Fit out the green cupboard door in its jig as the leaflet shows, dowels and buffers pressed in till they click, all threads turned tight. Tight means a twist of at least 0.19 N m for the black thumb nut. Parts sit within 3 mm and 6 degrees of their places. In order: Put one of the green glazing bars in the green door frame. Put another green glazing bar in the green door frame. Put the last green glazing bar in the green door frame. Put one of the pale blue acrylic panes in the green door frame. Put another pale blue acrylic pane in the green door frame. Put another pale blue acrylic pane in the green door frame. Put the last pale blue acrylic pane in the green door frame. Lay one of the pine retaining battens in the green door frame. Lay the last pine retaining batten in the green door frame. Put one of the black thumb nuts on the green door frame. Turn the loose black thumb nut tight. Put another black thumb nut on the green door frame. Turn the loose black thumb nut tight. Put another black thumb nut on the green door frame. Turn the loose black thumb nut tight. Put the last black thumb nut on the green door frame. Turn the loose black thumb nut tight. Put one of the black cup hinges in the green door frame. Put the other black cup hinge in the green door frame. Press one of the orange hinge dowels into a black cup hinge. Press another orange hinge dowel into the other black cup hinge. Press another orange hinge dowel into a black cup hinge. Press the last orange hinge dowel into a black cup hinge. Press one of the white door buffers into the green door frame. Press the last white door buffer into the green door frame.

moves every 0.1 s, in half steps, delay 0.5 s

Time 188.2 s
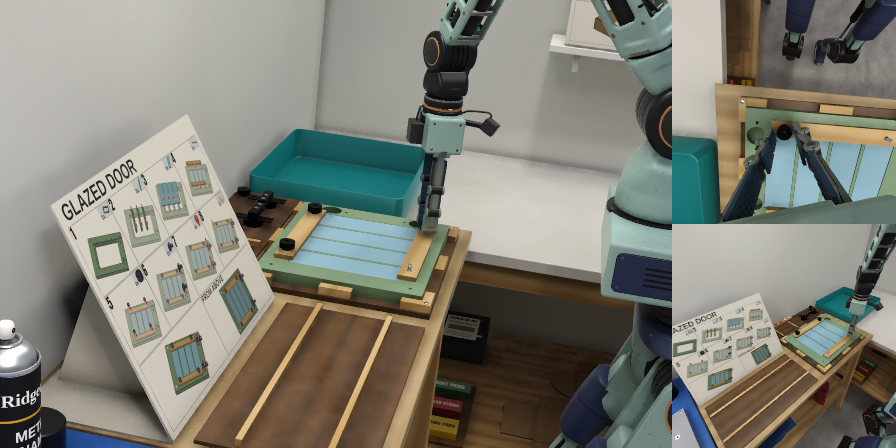C521 R552657683500600500517500402034e579517638

R500500500500386500500
R502500500500386500500
R502500500500386500500
R500500500500386500500
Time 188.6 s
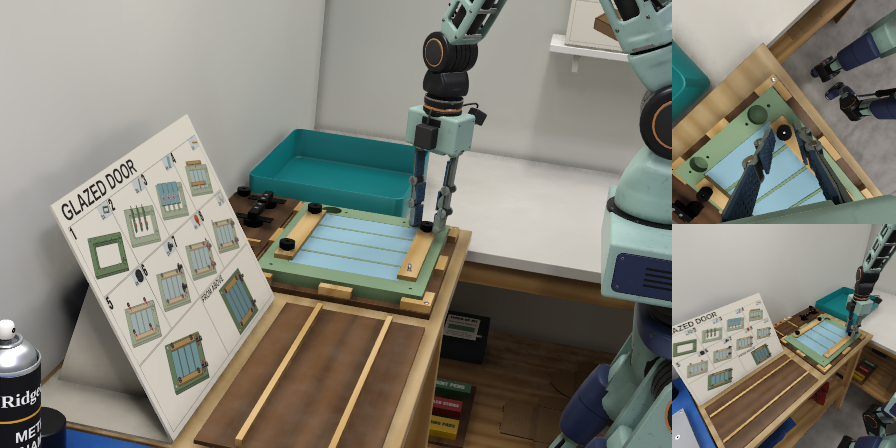C521 R553657683500600499585500448034e584515644

R498500500500386500500
R500500500500386500500
R500500500500388500500
R500500500500386500500
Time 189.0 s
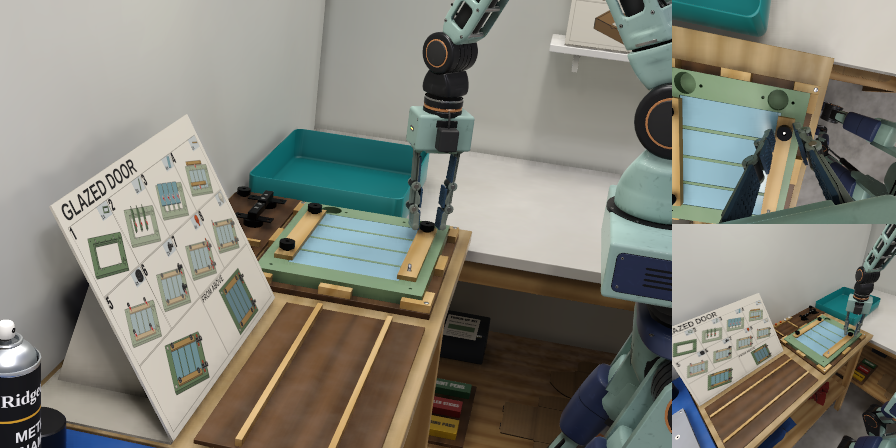C521 R553657683500600499595500532034e588514650

R500500500500386500500
R502500500500386500500
R502500500500386500500
R500502500500386500500
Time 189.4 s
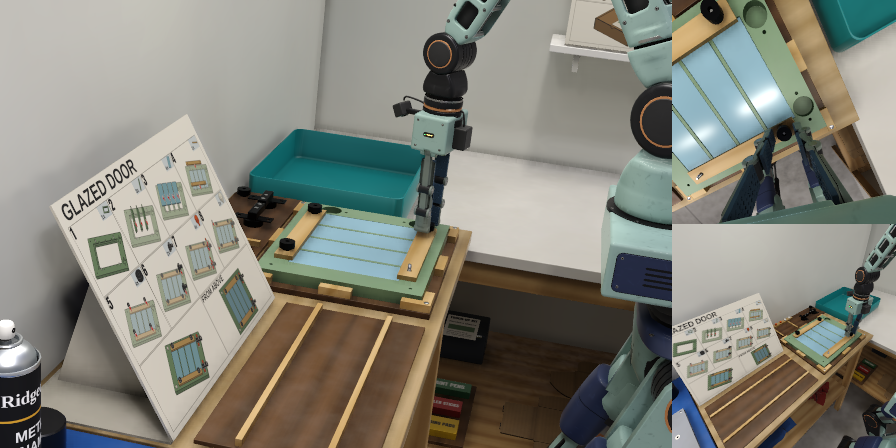C521 R553657683500600500536500593034e592514656

R500502500500386500500
R500500500500386500500
R500500500500386500500
R500500500500386500500
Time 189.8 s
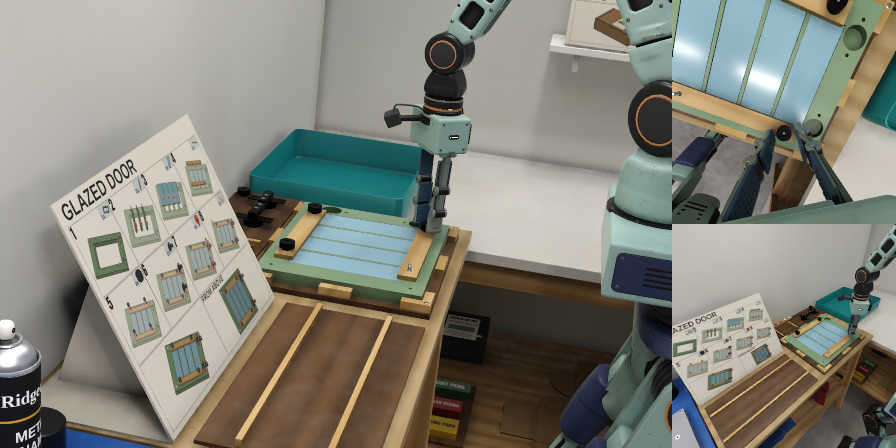C521 R553657683500600500452500587034e597514661

R500500500500386500500
R502500500500388500500
R500502500500394500500
R500500500498436500500
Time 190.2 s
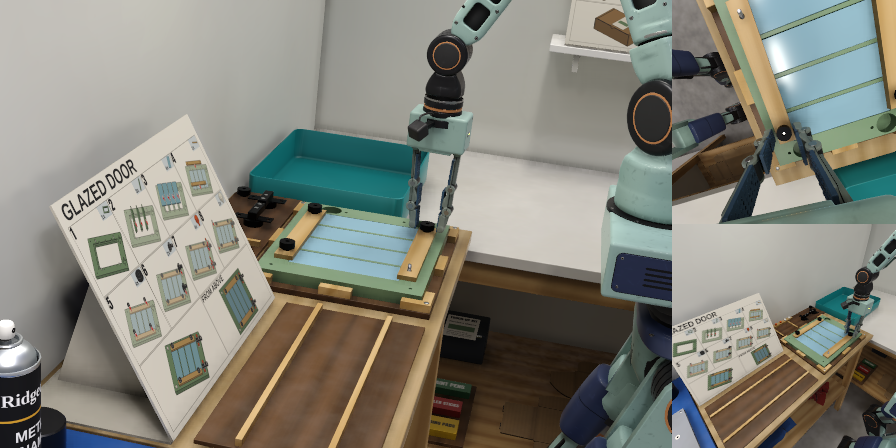C521 R553657683500600500402500519034e601516668

R500500500498478500500
hold
hold
R500500500500548500484
